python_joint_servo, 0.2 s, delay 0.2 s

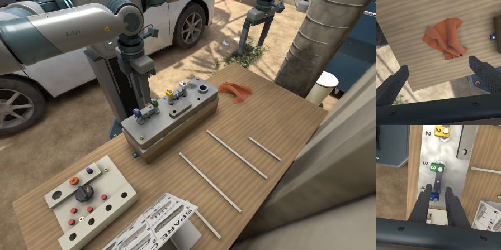R joints 106 38 -92 122 104 -90 -6, 487 -144 1050, 0 0 -100, 100 -1 0, 28. L joints 101 68 -89 105 96 -99 27, 544 448 1039, 0 0 -100, -18 -98 0, 128. Torso joints 693. Base. Camera 918 -356 1482, -43 43 -79, 70 72 1
right.servo_j([1.844, 0.660, -1.610, 2.130, 1.818, -1.565, -0.099])
right.gripper.move(0.028)
left.servo_j([1.758, 1.187, -1.562, 1.838, 1.684, -1.726, 0.477])
left.gripper.move(0.128)
torso.move(0.693)
base.move(0.000, 0.000, 0.000)

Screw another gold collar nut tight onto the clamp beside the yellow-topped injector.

right.servo_j([1.825, 0.846, -1.643, 2.183, 1.773, -1.572, -0.060])
left.servo_j([1.760, 1.186, -1.561, 1.838, 1.685, -1.728, 0.478])
